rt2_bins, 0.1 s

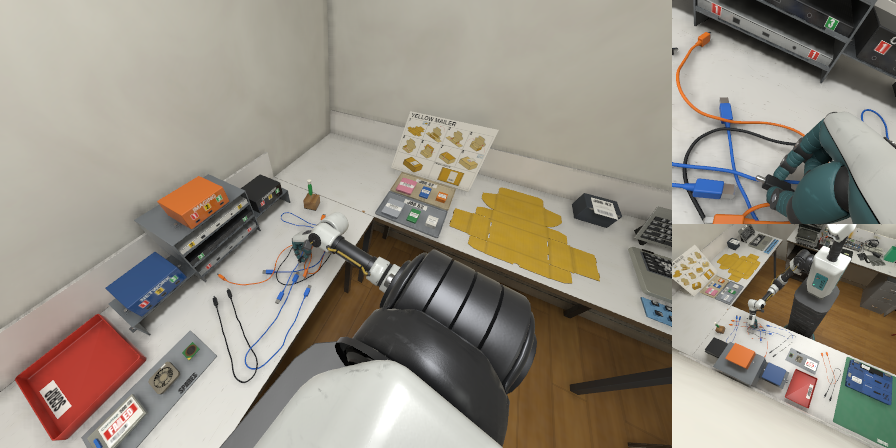R 436 -333 49, -2 26 -96, 100 9 0, 0, tips 15 36 124, 16 57 126, 7 45 63, -10 43 56, -22 42 51. Base. Head -50 48. Camera 41 -65 748, 43 -51 -75, -77 -64 0

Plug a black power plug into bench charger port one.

0 131 129 127 127 129 116 255 128 128 128 128 128 128 128 128 128 128 128 128 128 128 128 128 128 128 128 128
